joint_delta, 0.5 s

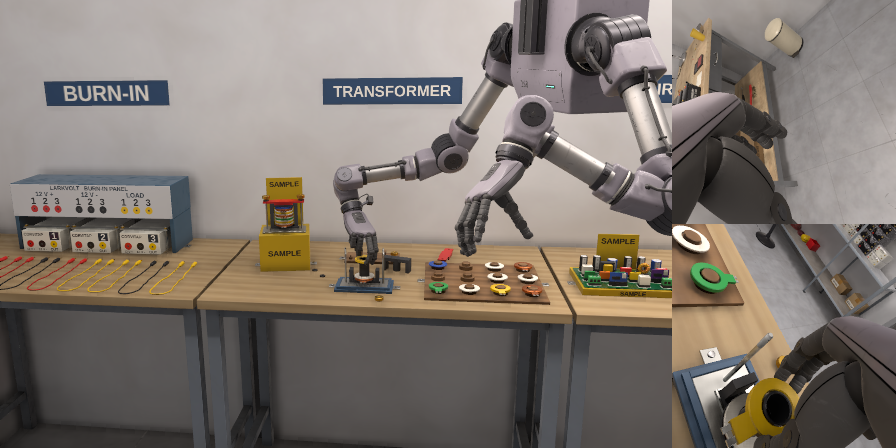R joints 16 23 65 55 -96 -116, 407 -371 85, 5 -1 -100, -26 97 -2, 49, tips 15 14 124, 23 78 126, 5 77 125, -12 43 56, -28 40 51. L joints -10 35 139 14 -100 15, 361 395 352, -16 28 -95, -99 -2 16, 96, tips 15 12 123, 26 -105 124, 5 -106 125, -16 -106 122, -40 -102 103. Torso joints 718. Base. Camera 866 1434 686, -20 -95 -26, -98 21 -2

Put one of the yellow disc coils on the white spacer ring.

R554474344463561414485t501512499i500494499m500494499r500500500l500499501 L500499500499500499500 B500500500
